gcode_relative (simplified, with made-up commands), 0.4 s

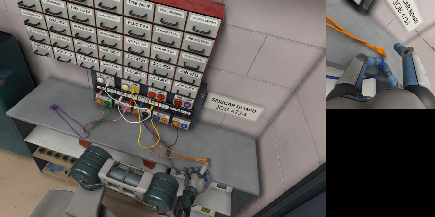R 522 -397 710, 94 -25 -24, -26 -97 0, 6, tips 0 -10 155, 61 0 165, 0 15 157, -99 0 155. Base. Camera -83 -232 1644, 70 12 -70, 30 -94 14

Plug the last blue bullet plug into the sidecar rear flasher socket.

G91 G1 X-1.2 Y-0.3 Z3.1 A0.0 B0.0 C0.0 S0.0
M100 (index) -9.7 0.0 -0.3
